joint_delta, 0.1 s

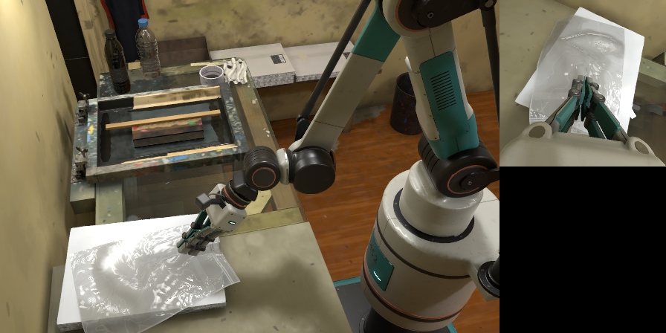R joints 7 26 160 13 50 160, 610 -27 85, 66 9 -74, 14 -99 0, 1. Torso joints 16. Camera 616 610 960, -15 -69 -71, -98 22 0

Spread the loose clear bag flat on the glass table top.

R535492511515517473499
